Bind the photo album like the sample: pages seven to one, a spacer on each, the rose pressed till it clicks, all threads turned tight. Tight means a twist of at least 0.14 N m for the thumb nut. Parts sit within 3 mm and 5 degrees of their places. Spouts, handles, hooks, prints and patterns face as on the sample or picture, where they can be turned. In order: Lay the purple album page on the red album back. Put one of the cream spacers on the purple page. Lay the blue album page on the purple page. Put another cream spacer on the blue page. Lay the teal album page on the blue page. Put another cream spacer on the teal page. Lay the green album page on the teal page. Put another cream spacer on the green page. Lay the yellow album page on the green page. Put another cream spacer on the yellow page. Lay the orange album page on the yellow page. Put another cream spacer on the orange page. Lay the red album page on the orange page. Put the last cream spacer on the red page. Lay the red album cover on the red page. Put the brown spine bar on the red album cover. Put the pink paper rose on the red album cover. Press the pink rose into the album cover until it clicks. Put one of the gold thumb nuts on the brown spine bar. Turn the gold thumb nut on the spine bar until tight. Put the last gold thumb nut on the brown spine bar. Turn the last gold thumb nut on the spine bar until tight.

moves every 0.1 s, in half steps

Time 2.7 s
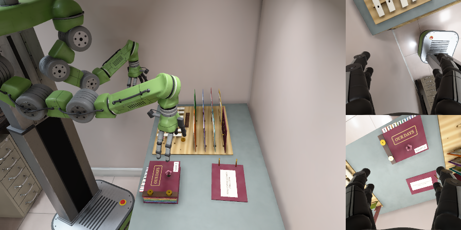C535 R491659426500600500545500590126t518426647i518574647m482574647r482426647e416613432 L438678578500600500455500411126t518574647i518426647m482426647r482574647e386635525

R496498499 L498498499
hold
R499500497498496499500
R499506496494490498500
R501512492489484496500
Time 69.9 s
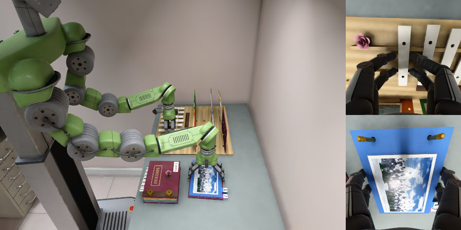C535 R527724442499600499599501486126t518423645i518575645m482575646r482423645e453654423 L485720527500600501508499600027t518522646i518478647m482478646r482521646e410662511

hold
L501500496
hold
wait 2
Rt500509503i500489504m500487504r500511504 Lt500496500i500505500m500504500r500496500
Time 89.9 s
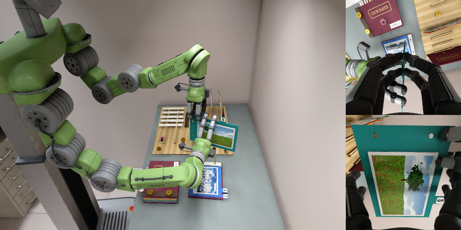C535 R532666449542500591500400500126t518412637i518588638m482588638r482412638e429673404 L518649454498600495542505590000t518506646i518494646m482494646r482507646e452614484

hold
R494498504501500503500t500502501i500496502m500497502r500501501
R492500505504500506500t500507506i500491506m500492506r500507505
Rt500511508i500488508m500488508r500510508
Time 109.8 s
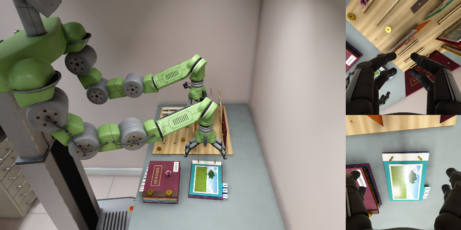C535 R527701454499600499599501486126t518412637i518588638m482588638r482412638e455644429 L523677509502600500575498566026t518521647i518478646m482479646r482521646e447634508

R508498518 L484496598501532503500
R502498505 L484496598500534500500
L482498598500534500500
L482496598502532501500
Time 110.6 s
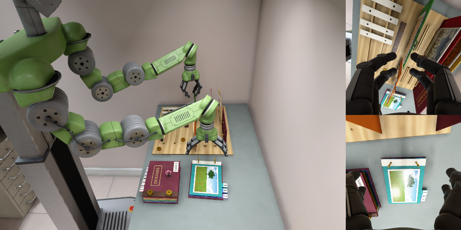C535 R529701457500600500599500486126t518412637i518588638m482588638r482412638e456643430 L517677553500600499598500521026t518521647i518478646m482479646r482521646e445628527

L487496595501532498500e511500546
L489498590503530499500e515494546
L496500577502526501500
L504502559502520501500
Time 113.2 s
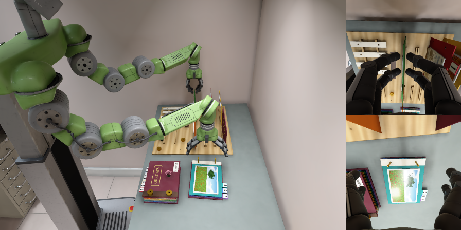C535 R529701457500600500599500486126t518412637i518588638m482588638r482412638e456644430 L524689578500600500600500491009t518512645i518487645m482488645r482512645e456627541

L497524497t500502501m500498501r500502501
L497514497
L497504497
hold
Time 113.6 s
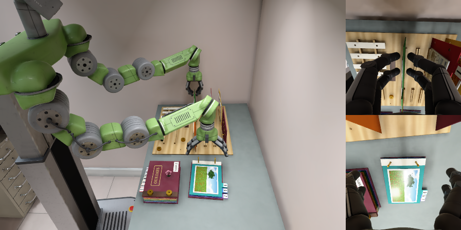C535 R529701457500600500599500486126t518412637i518588638m482588638r482412638e456644430 L524692578500600500600500491013t518515647i518486646m482486646r482515646e456630541

hold
hold
R498492495501498496500 Lt500495500i500504500m500505500r500496500
R498486493504496489500e497502497 Le504508501
R500480489509490482500 Lt500494500i500504500r500495500
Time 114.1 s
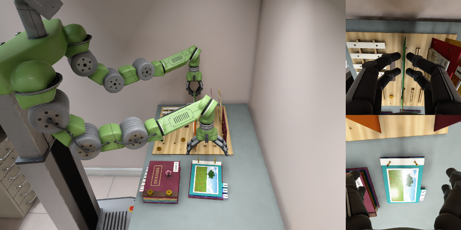C535 R529700457504600501599497488126t518412637i518588638m482588638r482412638e454645429 L524692578500600500600500491007t518511647i518488646m482488647r482512646e455631541

R500472483511486474500 L496498499t500494500i500505500m500505500r500495500
R504464478514482467500 Lt500495500m500505500r500495500
R506458477517478464500 Lt500495500i500505500m500505500r500495500
R504456476518478462500 L497490497t500500499i500505500m500500499r500495500
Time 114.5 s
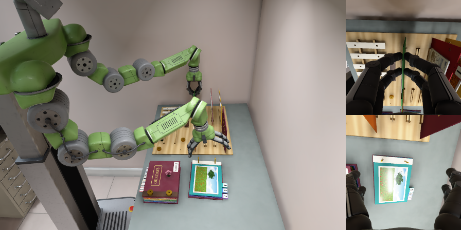C535 R531693453526596514597474500126t518412637i518588638m482588638r482412638e443653422 L524692578500600500600500491000t518507648i518491647m482492647r482508647e456631541

R504458478516478461500 L499482497t500494497i500507497m500508496r500493497
R506458477516478461500 L499464497t500488493i500514492m500515492r500486492
R506458477519476460500 L496444499t500484492i500519489m500520490r500481489
R506462477519476460500 L497426497
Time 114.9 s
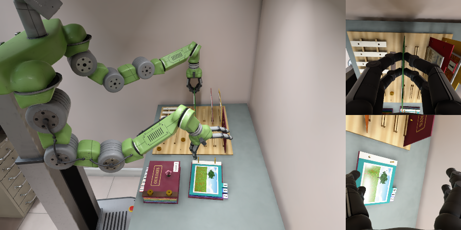C535 R533683449549581532583446510126t518412637i518588638m482588638r482412638e432661415 L524685578500600500600500491000t518506646i518493646m482493646r482506646e456628541

R506466477519478460500e480516484 L497410497t500486493e509458505
R506470477519478460500e482508485 L497398497t500487494e511450506
R507474475517478459500e481510487 L497396497e511444506
R507478475517478459500e485512488 L498404489500496500500e511446500
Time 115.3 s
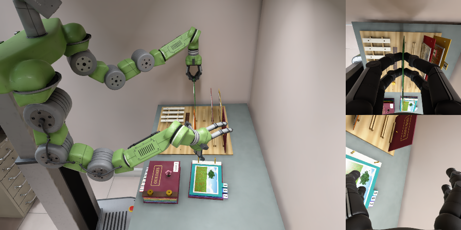C535 R535675445562559551562423514126t518412637i518588638m482588638r482412638e424666410 L524664578500600500600500491000t518505646i518493646m482494646r482506646e457617542

R506482477519478460500e489512490 L499416474499494502500e507450492
R508484477519478458500 L498436453499490502500
R509484476519478460500 L497458431499484502500
R509484476517478459500 L498480412499478502500
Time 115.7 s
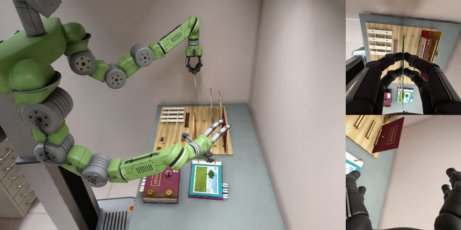C535 R538671440566532568534406511126t518412637i518588638m482588638r482412638e421669406 L524650569500600500600500500000t518505646i518493646m482494646r482506646e457610537

R510482478517478459500 L498492399499474502500
R509484480515480465500 L500498394497472501500
R506484483513482471500 L501500392497472503500
R504488489510488478500 L502500393499474504500
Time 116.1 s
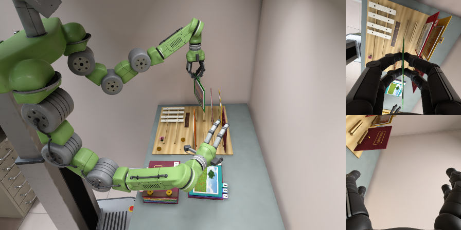C535 R540667436560506580506400503126t518412637i518588638m482588638r482412638e427671403 L524649546499600499598501520000t518505646i518493646m482494646r482506646e455612526

R502492494507492488500 L504500393499474502500
R499496497502496494500 L504498395497472501500
L504498395497472501500
L504498395497474501500
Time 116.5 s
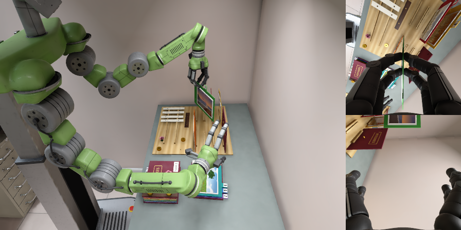C535 R540666435557500582500400500126t518412637i518588638m482588638r482412638e429671402 L526649523498600499592502540000t518505646i518493646m482494646r482506646e454613515

L504500395497474501500
L501498396497474501500
L495498396497474501500
L491498395497474501500
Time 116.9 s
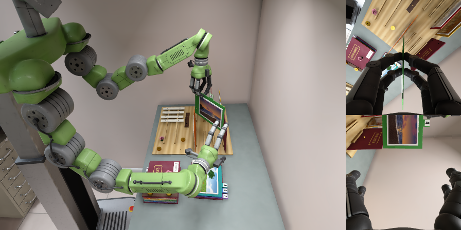C535 R540666435557501582500400501126t518412637i518588638m482588638r482412638e429671402 L526649499498600498582503557000t518505646i518493646m482494646r482506646e455613505

L488498396499474502500
L488498396499474502500
L487498395497474501500
L486498402497476501500
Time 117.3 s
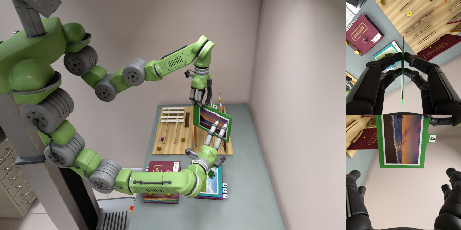C535 R540666435557501582500400501126t518412637i518588638m482588638r482412638e429671402 L524649476497600497569504572000t518505646i518493646m482494646r482506646e455612494

L484498409497478501500
L478498418498482499500
R497498501501500498500 L474498429498488499500
L472498447498494499500
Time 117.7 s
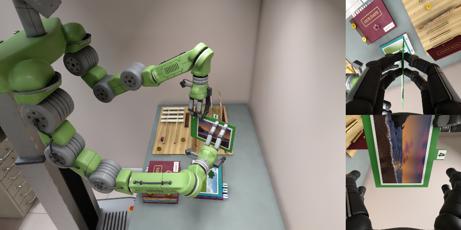C535 R540666435557500582500400500126t518412637i518588638m482588638r482412638e429671402 L520649457497600496558505581000t518505646i518493646m482494646r482506646e454613485

R497498501500500500500 L475498463
L481498476
L486498486
hold
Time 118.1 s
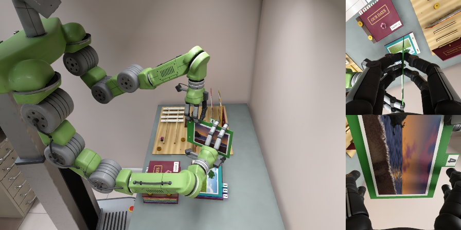C535 R540666435557500582500400500126t518412637i518588638m482588638r482412638e429671402 L516649451497600496558505582000t518505646i518493646m482494646r482506646e452614482

L496498501m500517491r500481489
hold
hold
hold
R497498503
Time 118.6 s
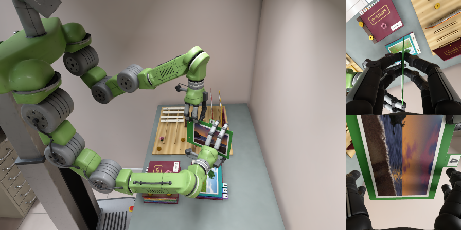C535 R540666435557500582500400500126t518412637i518588638m482588638r482412638e429671402 L516649450497600496558505581000t518505646i518493646m482494646r482506646e451614482

R496498505 L498498506
hold
L496500505
hold
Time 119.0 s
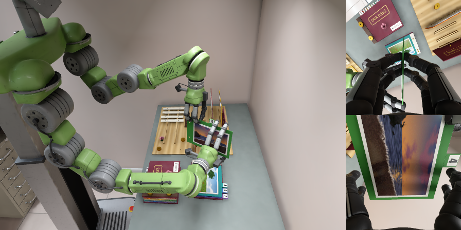C535 R540666436557500582500400500126t518412637i518588638m482588638r482412638e429671402 L516649451497600496558505581000t518505646i518493646m482494646r482506646e451614483

hold
R495500502498500506500t500502502i500498502m500497502r500503502
R493502502499500510500t500507505i500493505m500492505r500508505
Rt500512508i500488508m500488508r500512508
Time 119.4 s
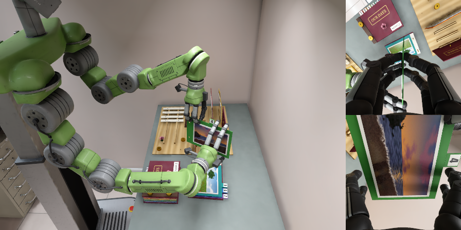C535 R540666435557503582505400501126t518415640i518585640m482584641r482416641e428671402 L516649451497600496558505581000t518505646i518493646m482494646r482506646e451614483

R497498503499498502500t500512507i500487507m500488507r500512507
Rt500510505i500487505m500488505r500512505
Rt500503501i500498501m500498501r500502501
Ri500492503m500491503r500509503
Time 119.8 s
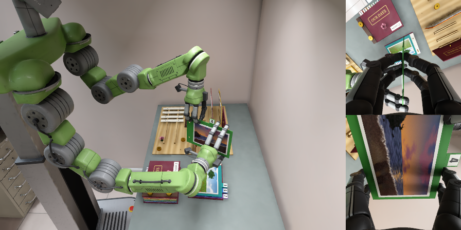C535 R540666436557503582505400501126t518422645i518578644m482578644r482422644e429670402 L516649451497600496558505582000t518505646i518493646m482494646r482506646e451614483

Rt500507502i500483506m500482506r500518506
Rt500511503i500476507m500475507r500525507
Rm500477507r500524507
Rt500512504i500479506 Lt500491496i500515493m500513495r500485493
Rm500479506 Lt500497499i500505498m500504499r500495498
Lt500501500i500499500m500499500r500501500
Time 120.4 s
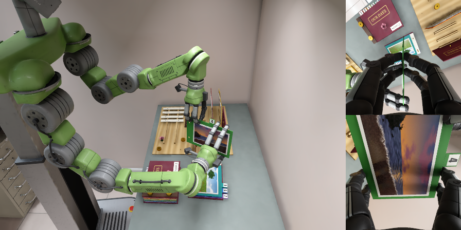C535 R540666436557503582505400501126t518423644i518575645m482575645r482423644e429670402 L516649451497600496558505582000t518506647i518492646m482493646r482508647e451614483

Ri500480506 Lt500501500i500499500
R497498501 Lt500502499i500499499m500498499r500501499
Lt500502499i500498499m500498499r500502499
Lt500507500i500494500m500494500r500505500
Lt500512500i500489500m500488500r500511500
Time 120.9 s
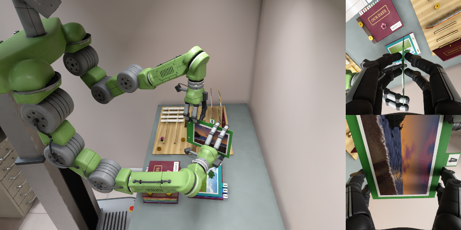C535 R540666436557504582505400501126t518423644i518575645m482575645r482423644e429670402 L516649451497600496558505581007t518511646i518488646m482489646r482511646e451614483

Lt500512501i500489501m500489501r500511501
Lt500508500
L497498501500498500500
Lm500498500r500502500
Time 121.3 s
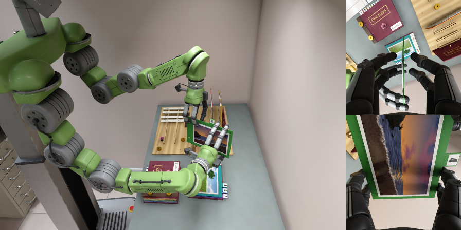C535 R540666436557504582505400501126t518423644i518575645m482575645r482423644e429670402 L516649451497600496557505582026t518521646i518479647m482480646r482520647e451614483

hold
Lm500499500
L497498503
R497506503
R497516503
R496524501497502503500
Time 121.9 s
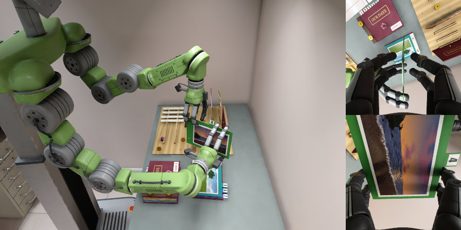C535 R539668436557504582505400501126t518423644i518575645m482575645r482423644e429671402 L516649451497600496557505582026t518521646i518479647m482479646r482521647e451614483

R492530497495506509500
R489532496492510516500 L499498510
R485530495489514524500 L503498520
R481520493487518529500t500513504i500481506m500480506r500525507 L509498535
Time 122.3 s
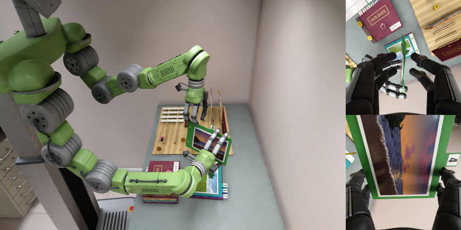C535 R538676434561515578517402506126t518423644i518575645m482575645r482423644e424672403 L517649453497600496557505582027t518521646i518478647m482479646r482521647e452614483

R479516493483520534500 L513498547
R479512493483520536500 L515500559
R480512491483520536500 L517502566
R480512491483522536500 L510508572500498500500
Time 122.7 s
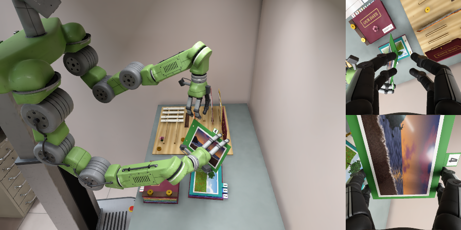C535 R534680432565541564544411513126t518423644i518576645m482576645r482423645e419670405 L520649464497600495557506582027t518521646i518478647m482479646r482521647e453613489

R480512491483522536500 L501516575500496500500
R480514491483520534500 L487528576501492498500
R480514491483520534500 L477536577503490499500
R478516490485522537500 L468544578503488499500
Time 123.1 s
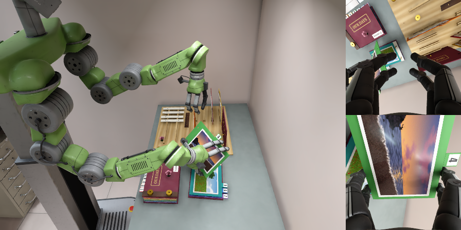C535 R530684429559565547568428514126t518423644i518576645m482576645r482423645e419666407 L519655481498600495553505585027t518521646i518478647m482479646r482521647e449619497

R479518488485522537500 L463548580502486501500
R479524488483522536500 L461550579502486501500
R481528489483520536500 L461548579502488501500
R479530488483520536500 L462548578502488501500
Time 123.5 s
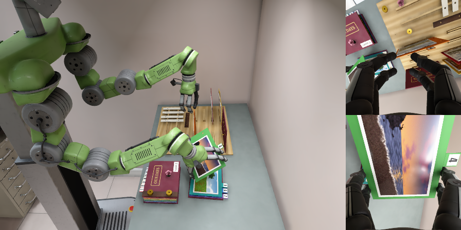C535 R525690426545584530587451509126t518423644i518576645m482576645r482423645e423662408 L511666499499600496544504590027t518521646i518478647m482479646r482521647e439630505

R479532486483522536500 L462550578502486501500
R478534486483522536500 L461550579502486501500e463538527
R479534486483520536500 L459550579502486501500e463534525
R479534486483520534500 L460550577503486499500e467536522
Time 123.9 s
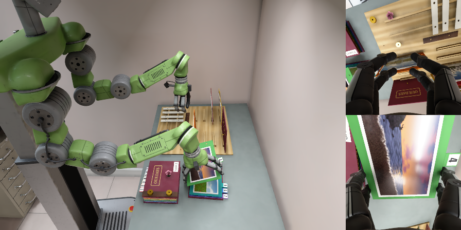C535 R520698422523597512597477499126t518423644i518576645m482576645r482423645e431656411 L503677516499600496534504594027t518521646i518478647m482479646r482521647e430638511

R481536489486520533500 L462550578504488499500e469538521
R484538490488516528500 L462548578504488501500e470530519
R488536492491512520500e519492505 L462548578502486501500e474530518
R489530494493506512500e516500504 L462550578502486501500e488516510
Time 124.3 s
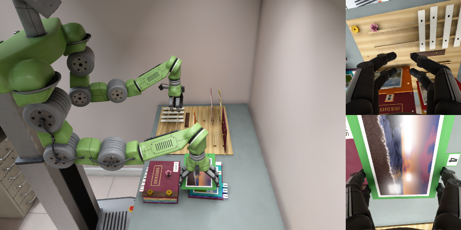C535 R516707419503600501599497487126t518423644i518576645m482576645r482423645e438653412 L495688534500600498524502597027t518521646i518478647m482479646r482521647e423646515

R493520495498502506500 L463550574503486499500
R498510499 L467556562503486499500
R498504499500500500500 L474562550502488501500
L483560536503490499500
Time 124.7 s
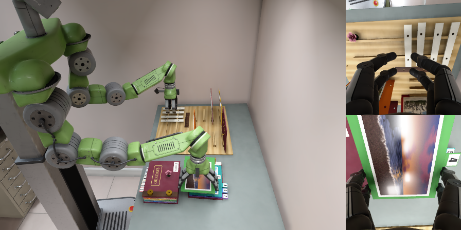C535 R515710419500600500599500486126t518423644i518576645m482576645r482423645e439654412 L488701548500600498514502599027t518521646i518478647m482479646r482521647e418652518

L488556521503490499500
R498498499 L493544508502492501500
Rt500513504i500482505m500480506 L497530501
L498514499503498499500
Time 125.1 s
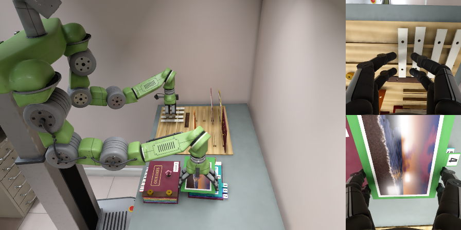C535 R516710419500600500599500486126t518424644i518576645m482576645r482423645e439654412 L487711551499600499509501600027t518521646i518478647m482479646r482521647e417657519

hold
hold
hold
hold
R499498497 L499498497
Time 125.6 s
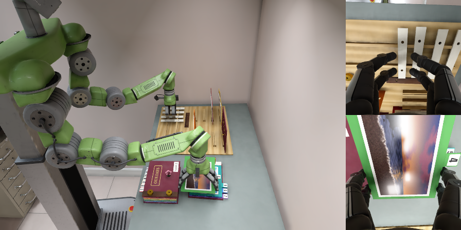C535 R516710419500600500599500486126t518424644i518576645m482576645r482424645e439654412 L487712551500600500508500600027t518521646i518478647m482479646r482521647e417657518

L499498496
R499500497
hold
R498498499
hold
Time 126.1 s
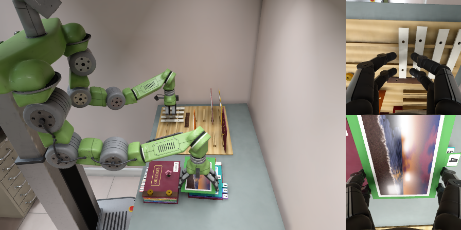C535 R516710419500600500599500486126t518424644i518576645m482576645r482424645e439654412 L487712550500600500508500600027t518521646i518478647m482479646r482521647e417657518

R503498503
R512498508
R518500515500502500500
R525504520
